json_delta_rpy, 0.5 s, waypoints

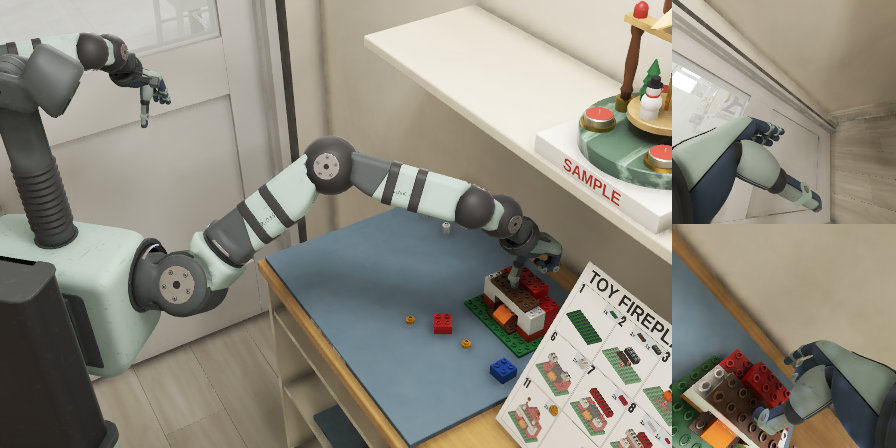R 324 -740 103, 1 0 -100, 70 -72 1, 47, tips 12 -1 102, 13 80 103, 5 37 62, -8 34 55. L 516 59 234, 0 0 -100, -100 0 0, 81, tips 13 10 103, 18 -89 104, 3 -89 105, -11 -90 102. Base. Camera -806 -761 1063, 75 25 -61, 28 -96 -5

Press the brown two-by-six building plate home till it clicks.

{"right": {"position": {"x": 7.1, "y": 4.2, "z": 2.0}, "rotation": {"roll": -0.2, "pitch": -0.2, "yaw": 0.0}, "thumb": {"thumb_x": 0.1, "thumb_y": 0.1, "thumb_z": 0.0}, "index": {"index_x": 0.1, "index_y": -0.1, "index_z": 0.0}, "middle": {"middle_x": 0.0, "middle_y": 0.0, "middle_z": -0.4}, "ring": {"ring_x": 0.0, "ring_y": 0.2, "ring_z": -1.0}}, "left": {"position": {"x": 0.6, "y": -0.6, "z": -1.1}}, "base": {"forward": 0.1, "left": -0.1, "turn_left": 0.0}}
